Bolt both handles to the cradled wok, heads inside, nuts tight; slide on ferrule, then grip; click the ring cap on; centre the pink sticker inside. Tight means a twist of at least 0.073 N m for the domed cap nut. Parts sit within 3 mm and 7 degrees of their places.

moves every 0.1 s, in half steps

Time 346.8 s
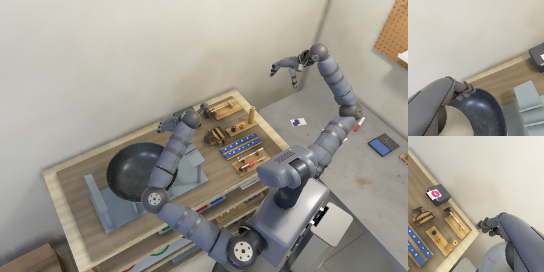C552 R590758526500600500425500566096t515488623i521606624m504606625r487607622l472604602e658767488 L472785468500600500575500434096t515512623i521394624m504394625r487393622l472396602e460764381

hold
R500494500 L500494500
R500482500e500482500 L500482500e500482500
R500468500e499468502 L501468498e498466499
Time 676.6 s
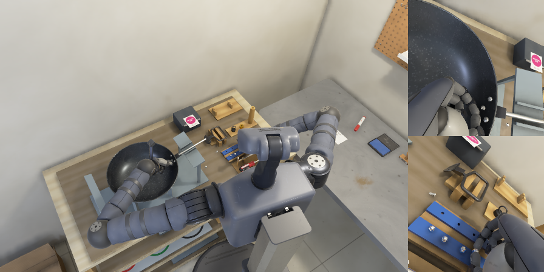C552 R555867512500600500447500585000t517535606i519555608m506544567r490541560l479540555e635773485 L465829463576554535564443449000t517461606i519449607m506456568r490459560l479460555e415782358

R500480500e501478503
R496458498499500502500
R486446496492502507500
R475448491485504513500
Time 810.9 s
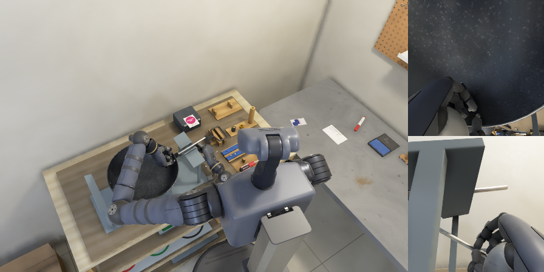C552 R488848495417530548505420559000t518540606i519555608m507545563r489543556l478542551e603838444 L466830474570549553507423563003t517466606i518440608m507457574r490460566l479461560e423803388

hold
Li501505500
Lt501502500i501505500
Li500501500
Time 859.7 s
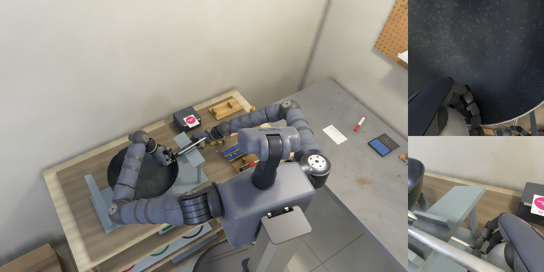C552 R488849493459577452433510573000t518540606i519555607m507545563r489543556l478542551e595771493 L465830474570549553507423563000t517462606i520448606m506456567r490458560l478459553e423803388

Lm500501507l501502506
Li498494501l500501504
Lt500502501i499499501r500501501
hold
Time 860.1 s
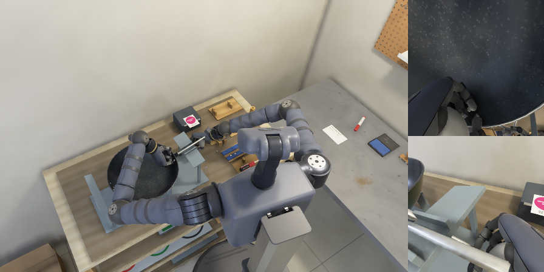C552 R488849493459577452433510573000t518540606i519555607m507545563r489543556l478542551e595771493 L465830474570549553507423563003t518466606i518439608m506457574r490460566l478461559e423803388

hold
L500498500503500499500
Lt500501500
R501500498505504502500 L500500500501498498500
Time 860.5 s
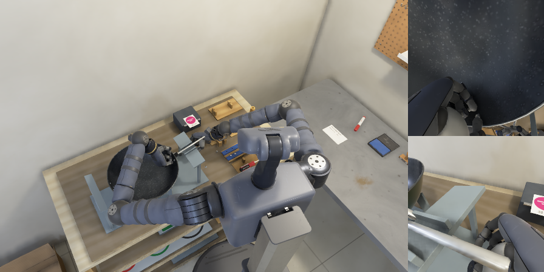C552 R488849494459578452433510574000t518540606i519555607m507545563r489543556l478542551e595771493 L465830474570548553506422562004t518467606i518439608m507457574r490460566l478461560e423803388

R502500496510506507500e526538496
R500500496513508510500 Lt500499500
R500498500515510511500 Li500500499
R501500503515510511500
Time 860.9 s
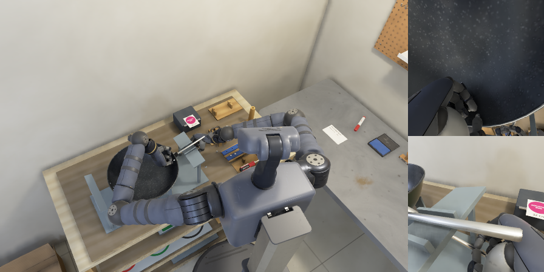C552 R488849493450578463438498578000t518540606i519555607m507545563r489543556l478542551e602784491 L465830474570547554505422562003t518467606i518440608m507457574r490460566l478461560e423803387

R501500503515510511500
R502500501515510511500
R502500501515510511500
R502500501513510510500e516554474
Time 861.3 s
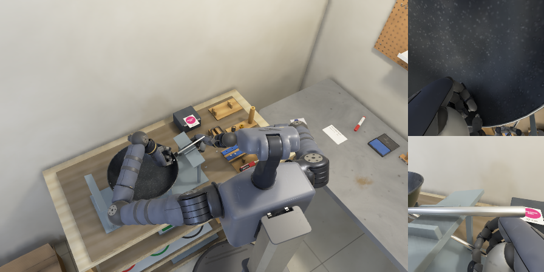C552 R488849494442577475444484581000t518540606i519555607m507545563r489543556l478542551e608798485 L465830474570547554505422562003t518466606i518440607m507457574r490460566l478461560e423803387

R502502501513510510500
R500502500515510511500 L500498500
R501502498521514516500
R501500498529520524500e513598422
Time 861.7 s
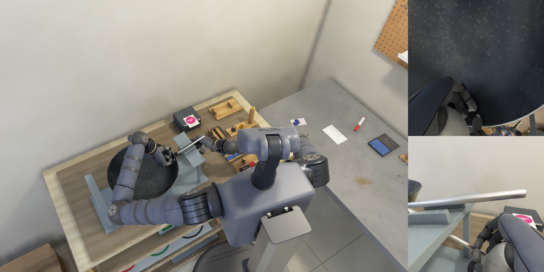C552 R488849495432573491454468583000t518540606i519555607m507545563r489543556l478542551e611811477 L465830474570547554505422562003t518466606i518440607m507457574r490460566l478461560e423803387

R501500498533524528500
R501500498536524527500 Li500500501
R501500498534524526500e484592379
R503502499532524526500e477572391
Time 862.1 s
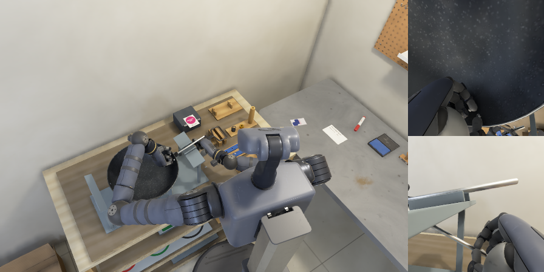C552 R488848496420557521478440577000t518540606i519555607m507545563r489543556l478542551e611832455 L465830474570547554505422562003t518466606i518440608m507457574r490460566l478461560e423803387

R503504499531522523500e473548418 L502502501
R501504498530520522500e473524457 L504502502
R499502497529520524500e470506493
R497500497529518524500e468496512
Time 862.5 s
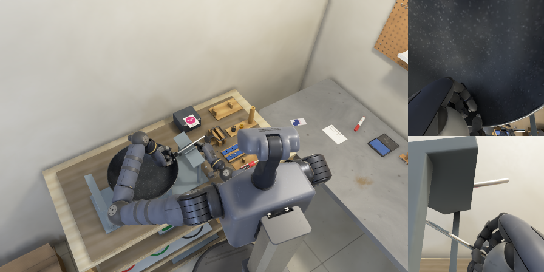C552 R488848496418536544500423564000t518540606i519555607m507545563r489543556l478542551e606838445 L465830474570547554505422562003t518466606i518440608m507457574r490460566l478461560e423803388

R496498498518510515500
R498496499506504505500 Li499499500
L504500502
hold
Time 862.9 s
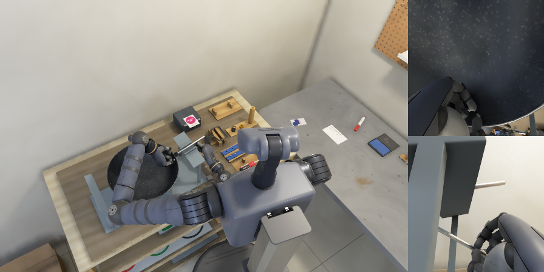C552 R488848496418530549506419559000t518540606i519555607m507545563r489543556l478542551e603838446 L465830474570547554505422562003t518466606i518439607m507457574r490460566l478461560e423803388

Lt500501500
hold
L502500501499502502500
L502500501497502503500
hold
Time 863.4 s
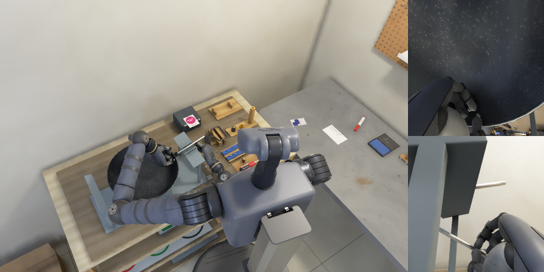C552 R488848496418530548506419559000t518540606i519555607m507545563r489543556l478542551e603838446 L465830474570549553507423563003t518466606i518439608m507457574r490460566l478461560e423803389

hold
hold
L502500501t499501501
Li499500501
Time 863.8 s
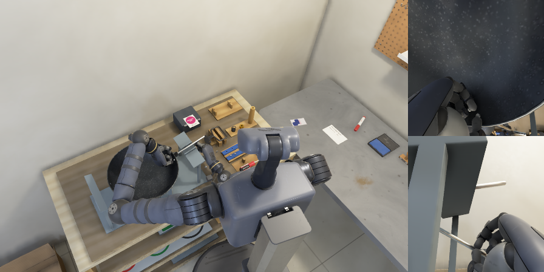C552 R488848496418530548505419559000t518540606i519555607m507545563r489543556l478542551e603838446 L465830474570549552507423563003t517466606i518439608m507457574r490460566l478461560e423803389

hold
hold
Lt500496500i500505500
L503500503i501505500
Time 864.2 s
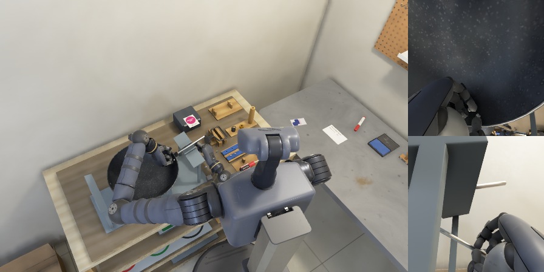C552 R488848496418530548505419559000t518540606i519555607m507545563r489543556l478542551e603838446 L465830474570549552507423563001t517465606i518442608m507457574r490460566l478461560e423803389

Li501505500
Lt501502500i501505500
Lt501503500
Lt501501499i500501499
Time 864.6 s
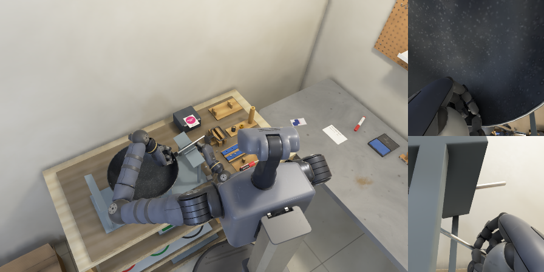C552 R488848496418530548505419559000t518540606i519555607m507545563r489543556l478542551e603838446 L465830474570549552507423563000t517466606i519446608m507457574r490460566l478461560e423803389

Lt500497498i500502498m500500497r500499498l501499498
L504500502t500496498i500502498r500500497
Lt501496499i501504499m500500497l501499497
Lm500500497r500500497
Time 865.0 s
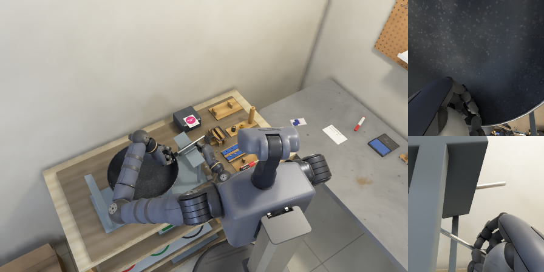C552 R488848496418530548505419559000t518540606i519555607m507545563r489543556l478542551e603838446 L465830475570549552507423563000t518465606i519446607m507456571r490460563l479460557e423803389

Lm500500497r500500497l501500498
Lt500495498i500504498m500500497l500500498
Lm500500497r500500497l500500498
hold
Lm500500497r500499497l500499498
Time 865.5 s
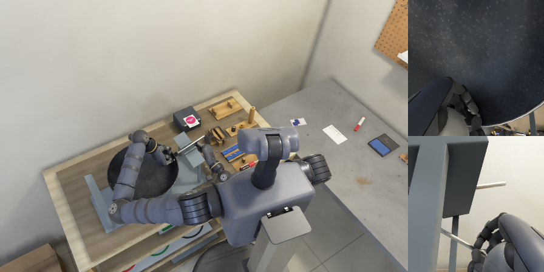C552 R488848496418530548505419559000t518540606i519555607m507545563r489543556l478542551e603838446 L465830475570549552507423563000t517465606i519446608m507456567r490460559l479460554e423803389

Lt501493497i501506496m500500497l500499498
Lt501492497i501507496r500499498l500499498
Lm500499498r500499498l500499498
Lr500499499
Lm500499499r500499499
Lt501492496r500498499
hold
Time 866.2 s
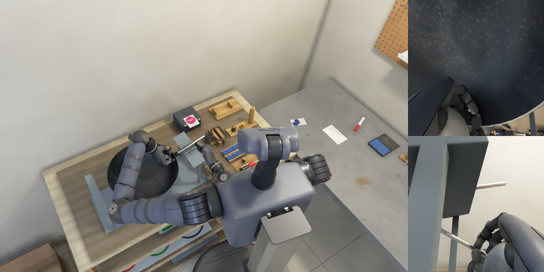C552 R488848496418530548505419559000t518540606i519555607m507545563r489543556l478542551e603838446 L465830475570549552507423563000t517465606i519446608m507455563r490458556l478458551e423803389

R500500500494496495500
R501500503481488485500
R503500503472482479500e529502493
R502498501470480478500
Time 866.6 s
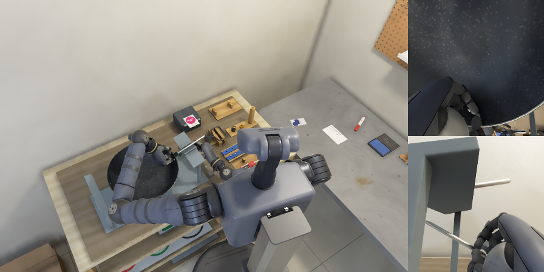C552 R487848496418543537493427568000t518540606i519555607m507545563r489543556l478542551e606838445 L465830475570549552507423563000t517465606i519446608m507455563r490457556l478458551e423803389

R500496500470480478500
R499496502470480478500
R497498501470480478500
R497500501470480478500
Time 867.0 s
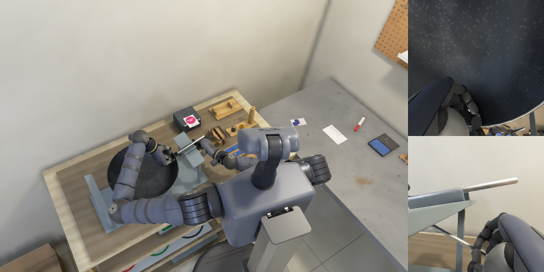C552 R487848495422561514472446579000t518540606i519555607m507545563r489543556l478542551e611830457 L465830475569549552507423563000t517465606i519446608m507455563r490457556l478458551e423803389

R498500499467478476500
R498500499462474472500
R498500499459474469500e482362613
R500498500466478474500
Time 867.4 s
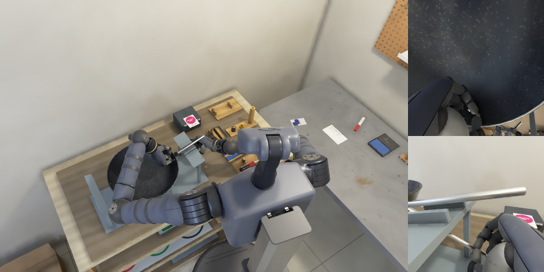C552 R488850494436575483449475582000t518541606i519555607m507545563r489543556l478542551e610808479 L465830474569549552507423563000t517465606i519446608m507455563r490457556l478458551e423803389

R501496503476484480500
R500498500482488485500
R500500500483490488500
R500500500483490488500
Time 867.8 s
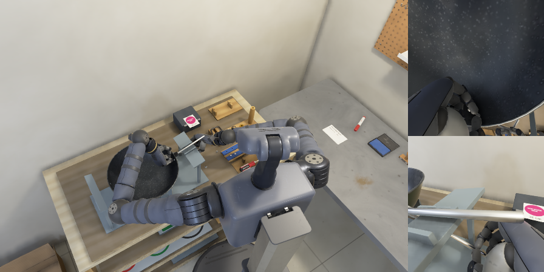C552 R488849494448578466439494579000t518540606i519555607m507545563r489543556l478542551e605790489 L465830474569549552507423563000t517465606i519446608m507455563r490457556l478458551e423803389

R498500499484490486500
R498500495484490486500
R500500496483490488500
R500496504490494493500e440406506
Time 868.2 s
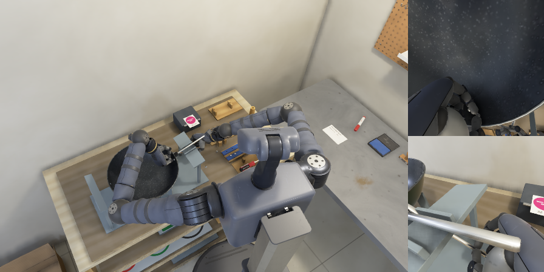C552 R489850493458578453433509574000t518541606i519555607m507545563r489543556l478542551e595772493 L465830474569549552507423563000t517465606i519445608m507455563r490457556l478458551e423803389

hold
hold
hold
L502500501t501493497
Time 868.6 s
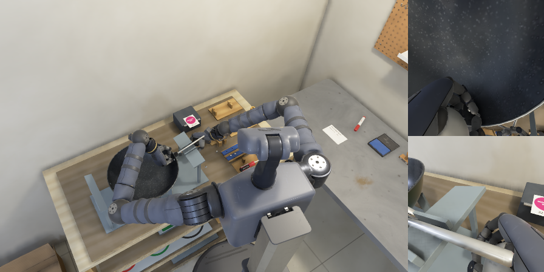C552 R488849494459577452433510573000t518541606i519555607m507545563r489543556l478542551e591766493 L465830474569549552507423563000t517465606i519446608m507455563r490457556l478458551e423803389

Lt500497499i500503499
Lt500501500i500499500
Lt500502500i500498500
Lt500504500i500497500
Li499497500
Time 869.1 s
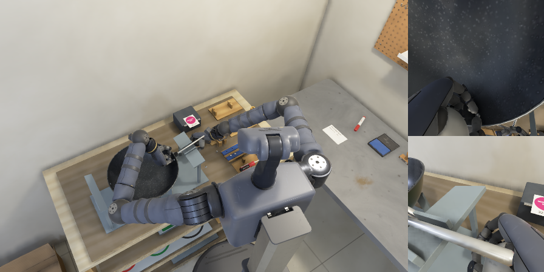C552 R488849493459577452433510573000t518541606i519555607m507545563r489543556l478542551e591766493 L465830475570549552507423563002t517467606i519444607m507455563r490457556l478458551e423803389

hold
Li499498501
L500500500t500502501
L501498498
R501500498 L499498497i499498500
R500502491504502502500t504524482i509470468 Li500499500
